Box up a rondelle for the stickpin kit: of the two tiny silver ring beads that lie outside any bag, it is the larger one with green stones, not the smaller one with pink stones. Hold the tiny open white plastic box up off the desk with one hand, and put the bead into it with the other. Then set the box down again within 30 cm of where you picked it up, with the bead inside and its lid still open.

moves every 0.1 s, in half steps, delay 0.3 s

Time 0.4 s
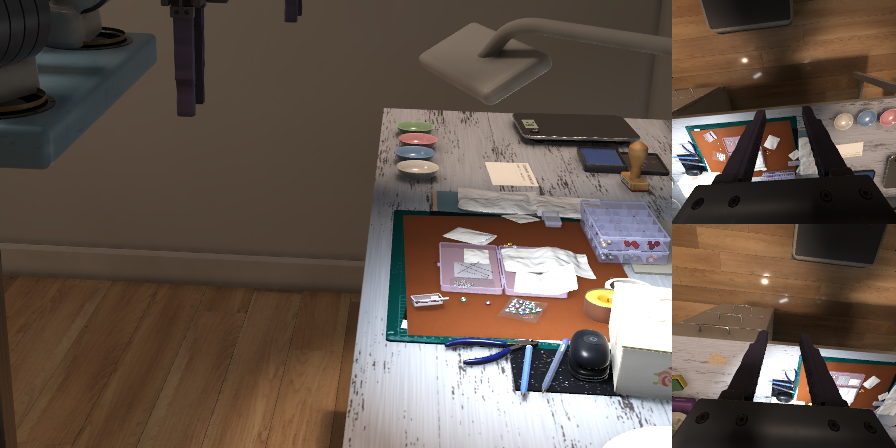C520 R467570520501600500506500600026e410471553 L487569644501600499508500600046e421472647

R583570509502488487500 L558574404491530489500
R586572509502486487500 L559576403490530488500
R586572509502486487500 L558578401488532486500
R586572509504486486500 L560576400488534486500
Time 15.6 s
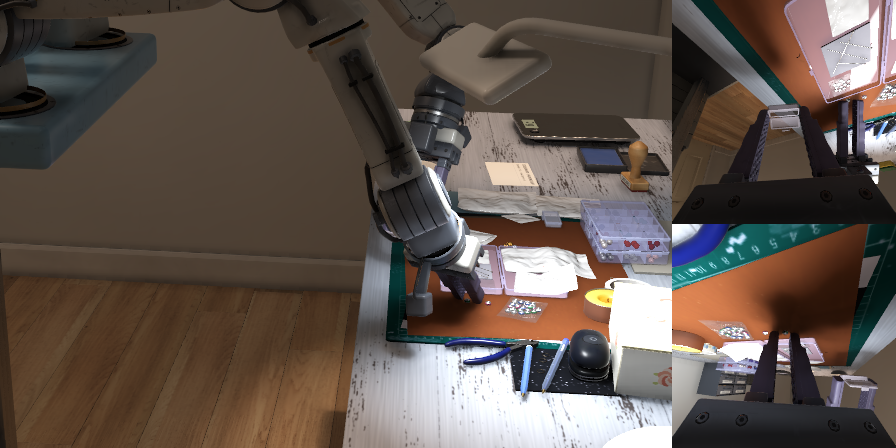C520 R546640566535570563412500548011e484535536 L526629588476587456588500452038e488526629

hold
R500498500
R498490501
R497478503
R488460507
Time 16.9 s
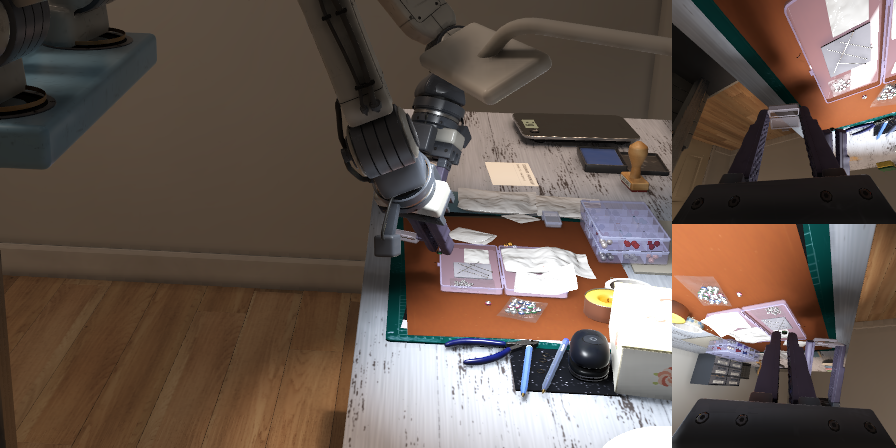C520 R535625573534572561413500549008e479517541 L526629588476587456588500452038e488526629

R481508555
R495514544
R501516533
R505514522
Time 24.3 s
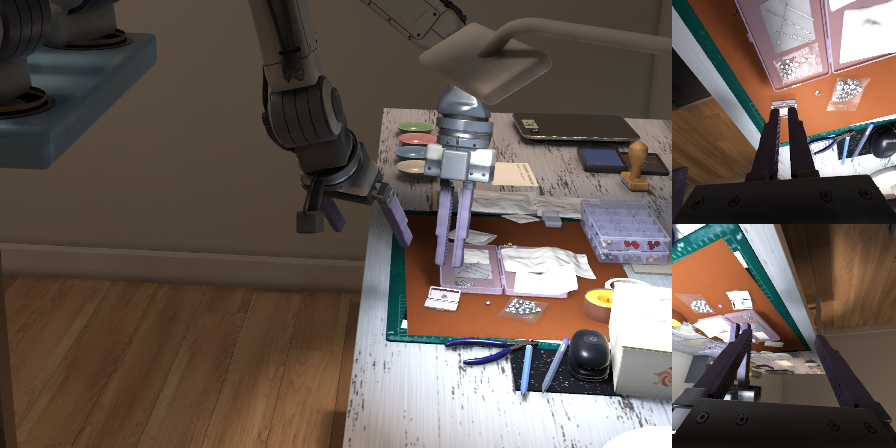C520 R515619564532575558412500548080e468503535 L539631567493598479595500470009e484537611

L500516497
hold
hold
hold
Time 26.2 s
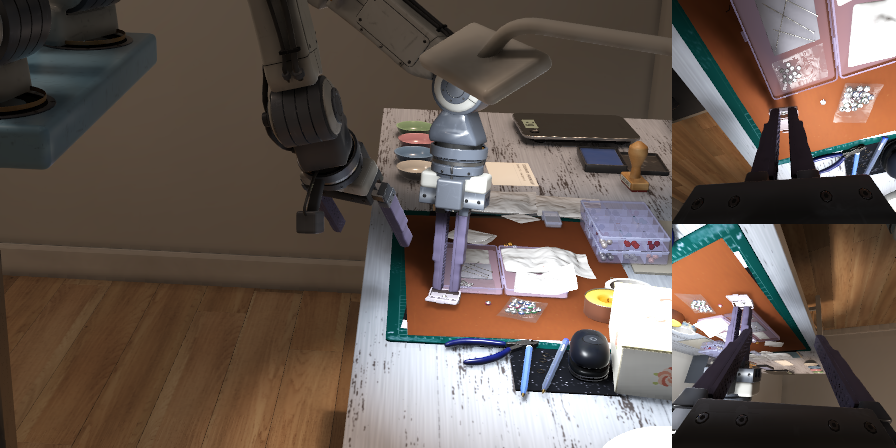C520 R515619564532575558412500548080e468503535 L539638566496599487595500470009e483543607

L500504503
L500502503
hold
hold
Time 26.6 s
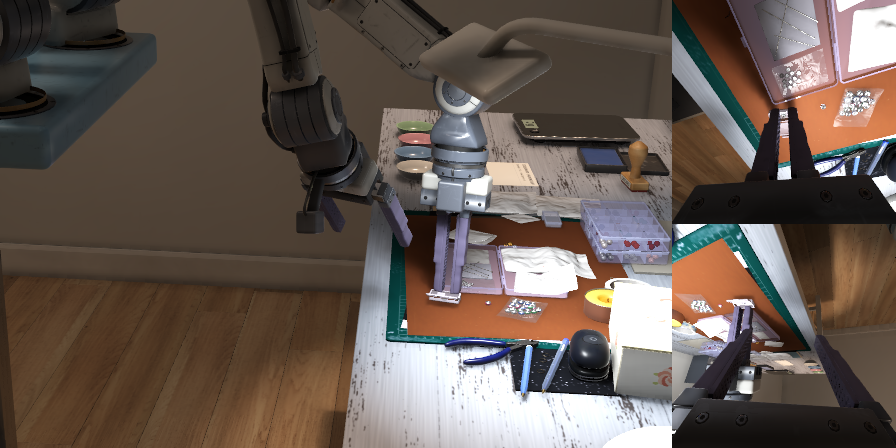C520 R515619564532575558412500548080e468503535 L539639567496599487595500470009e484544608

hold
L500498500
hold
L500496500
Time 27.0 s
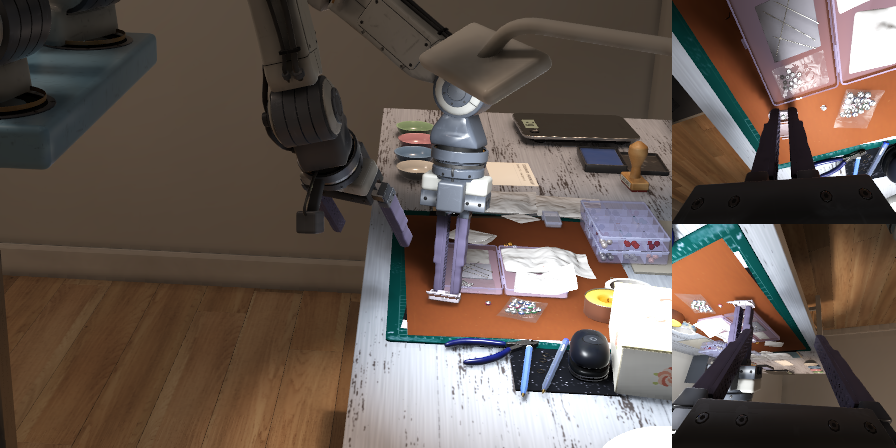C520 R515619564532575558412500548080e468503535 L539639568496599487595500470009e484544608

hold
L500494500
L500492500
L500488500
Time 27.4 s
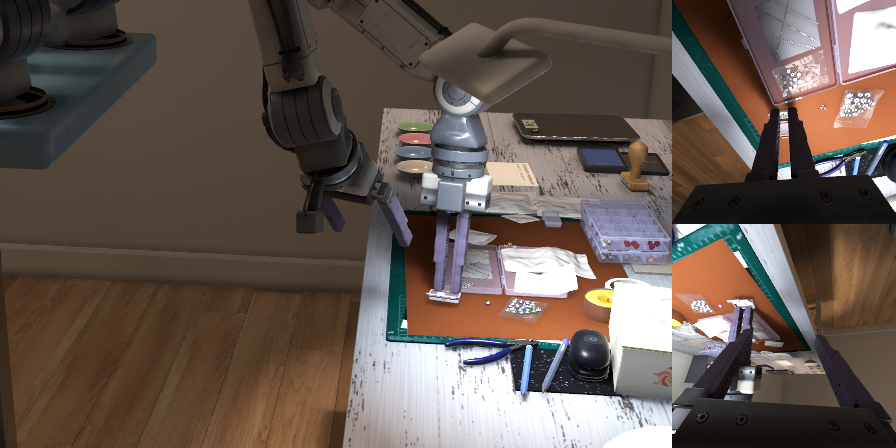C520 R515619564532575558412500548080e468503535 L539639568496599487595500470009e484544608

L500482503500500500540
L502470506500500500540
L504458515500500500540
L508446525500500500535
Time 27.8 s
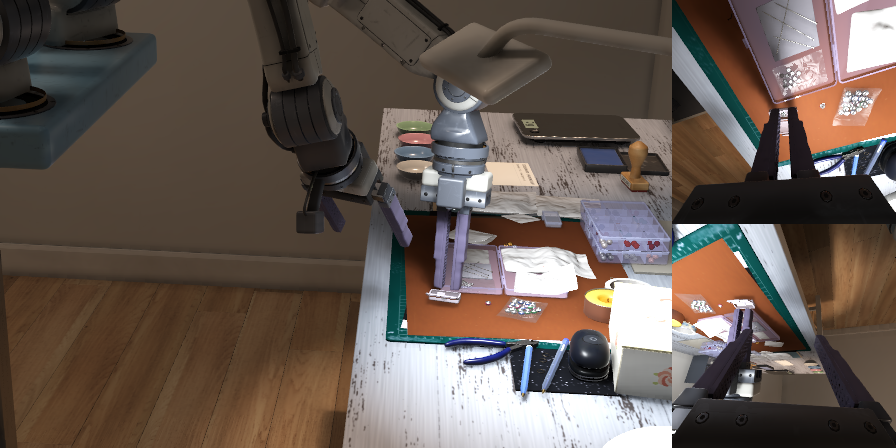C520 R515619564532575558412500548080e468503535 L539638568496599487595500470009e484543608

L510436533
L512438539
L512446542
L511458538
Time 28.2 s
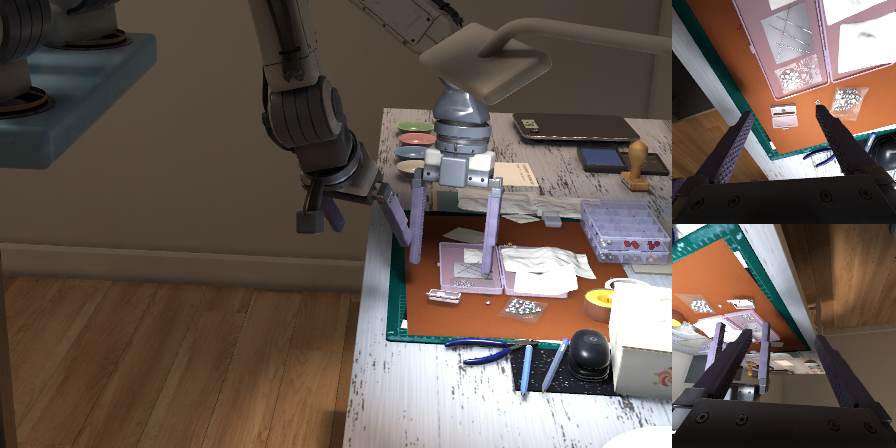C520 R515619564532575559412500548080e468503535 L540631570496599487595500470080e484538609

L509470529
L505482519
hold
hold
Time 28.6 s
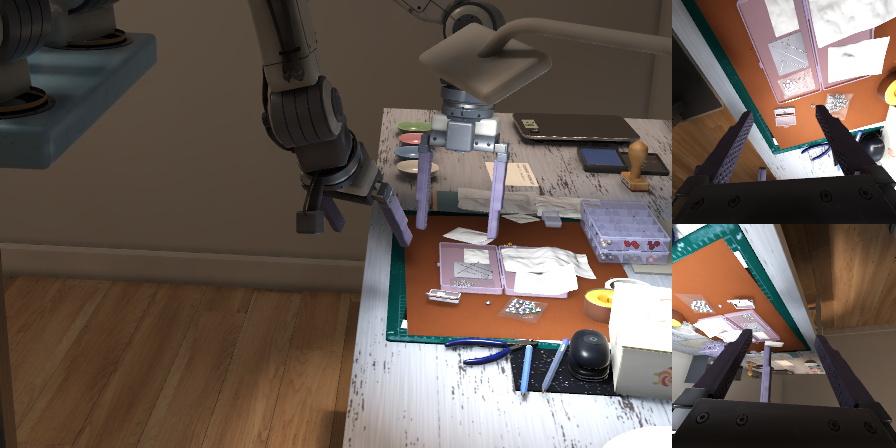C520 R515619564532575559412500548080e468503535 L542622577496599486595500470080e484530613

hold
hold
hold
hold
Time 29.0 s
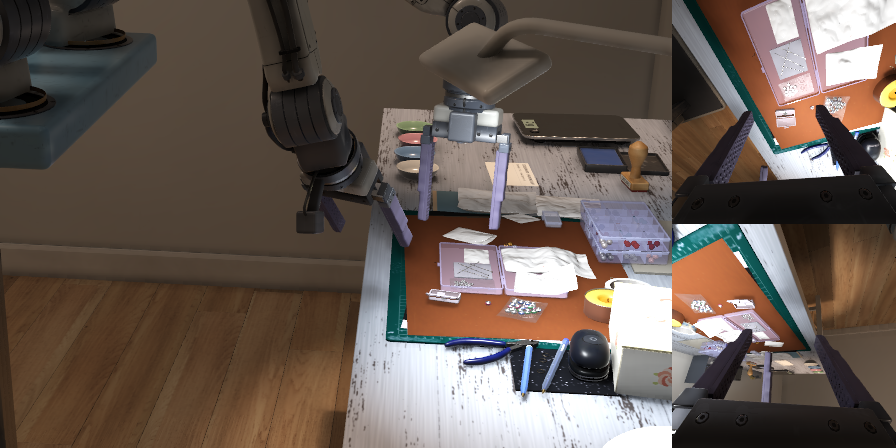C520 R515619564532575559412500548080e468503535 L543620578496599487595500470080e484528615

hold
hold
hold
hold
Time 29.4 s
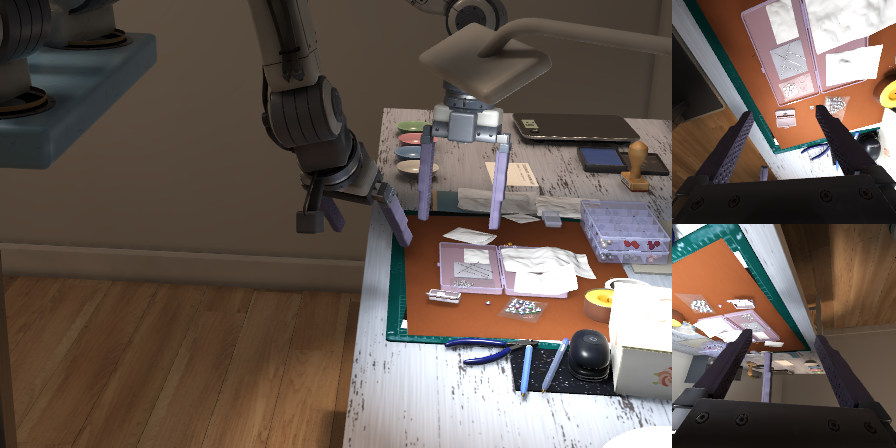C520 R515619564532575558412500548080e468503535 L543620578496599487595500470080e484528615

hold
hold
hold
hold
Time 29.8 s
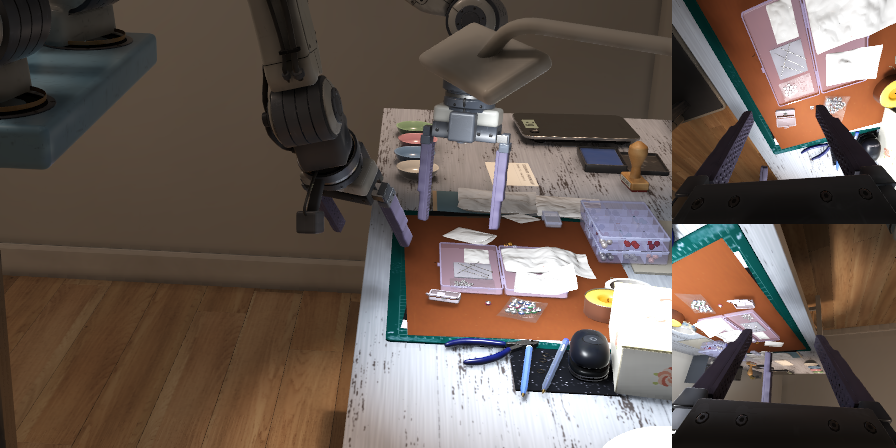C520 R515619564532575558412500548080e468503535 L543620578496599487595500470080e484529615

done
